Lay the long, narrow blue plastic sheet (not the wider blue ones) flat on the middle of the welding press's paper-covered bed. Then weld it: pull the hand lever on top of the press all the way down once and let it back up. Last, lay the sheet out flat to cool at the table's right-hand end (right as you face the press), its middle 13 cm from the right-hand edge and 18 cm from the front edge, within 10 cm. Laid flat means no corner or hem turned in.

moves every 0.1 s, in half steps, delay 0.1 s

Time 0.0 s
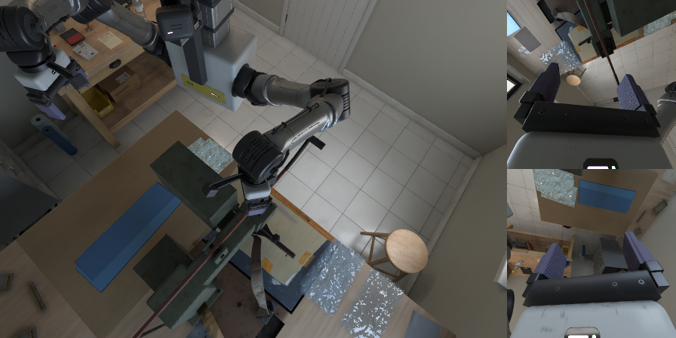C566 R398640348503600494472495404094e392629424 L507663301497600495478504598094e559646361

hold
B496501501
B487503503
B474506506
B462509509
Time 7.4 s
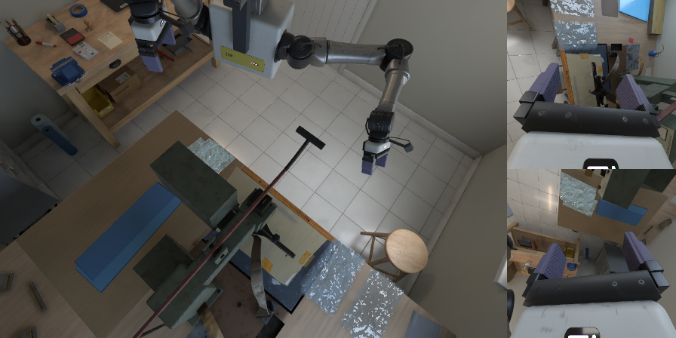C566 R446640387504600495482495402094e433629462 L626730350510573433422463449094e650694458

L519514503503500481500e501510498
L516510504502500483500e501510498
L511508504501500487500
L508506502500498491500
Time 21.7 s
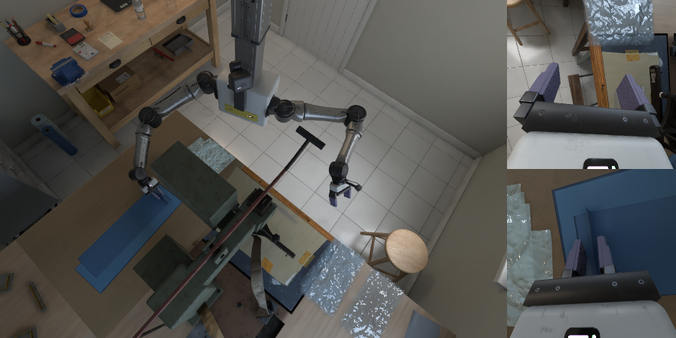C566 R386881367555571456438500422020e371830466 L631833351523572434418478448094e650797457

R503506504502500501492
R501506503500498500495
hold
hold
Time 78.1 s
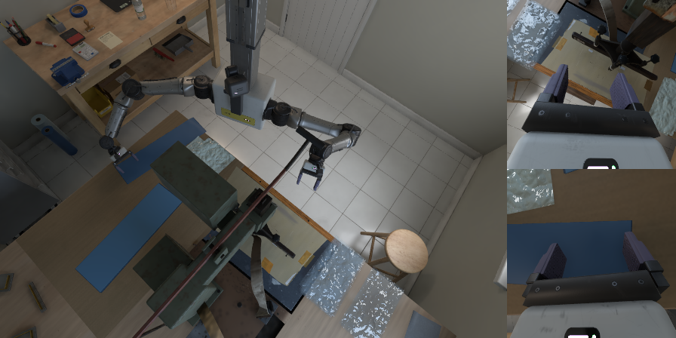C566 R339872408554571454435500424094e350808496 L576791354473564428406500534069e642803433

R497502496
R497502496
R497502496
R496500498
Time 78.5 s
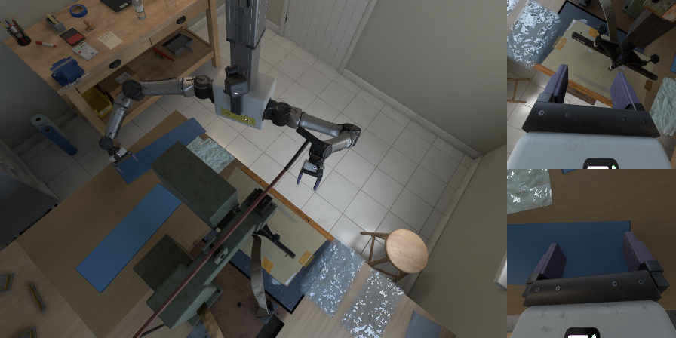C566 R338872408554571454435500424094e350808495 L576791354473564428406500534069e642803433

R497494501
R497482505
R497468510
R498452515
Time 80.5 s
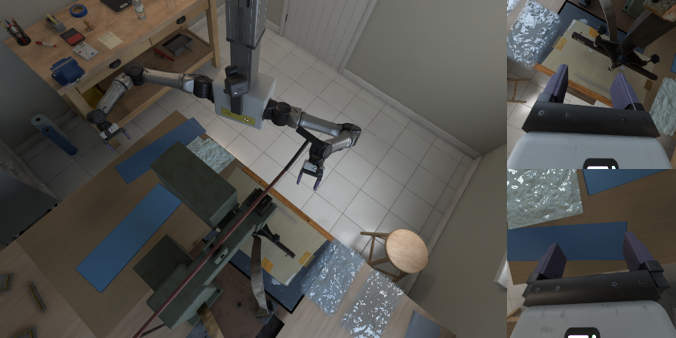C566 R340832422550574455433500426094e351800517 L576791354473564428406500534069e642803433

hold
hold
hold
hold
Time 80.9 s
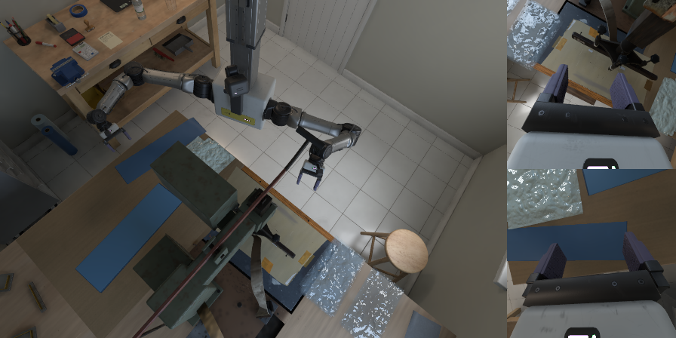C566 R340832422550574455433500426094e351800517 L576791354473564428406500534069e642803433

hold
hold
hold
hold
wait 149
done
